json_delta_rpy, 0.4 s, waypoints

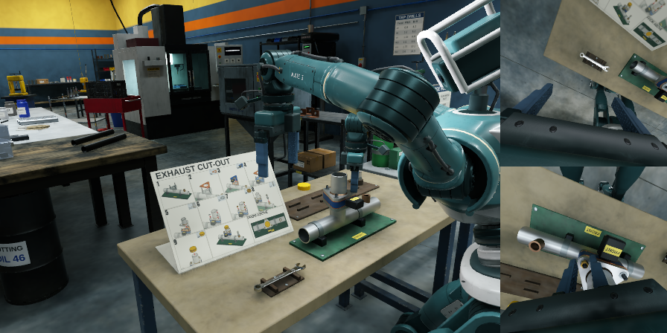R 341 -57 152, 0 1 -100, -31 95 1, 23. L 352 370 336, 0 0 -100, 0 -100 0, 110. Base. Camera -59 1002 554, 59 -76 -28, -80 -60 -4

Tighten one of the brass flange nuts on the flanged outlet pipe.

{"right": {"position": {"x": 3.3, "y": -2.1, "z": 0.1}, "rotation": {"roll": -0.3, "pitch": -0.5, "yaw": 49.0}, "grip": 0.16}, "left": {"position": {"x": 0.1, "y": 0.0, "z": -0.1}}, "base": {"forward": 0.1, "left": 0.0, "turn_left": 0.0}}
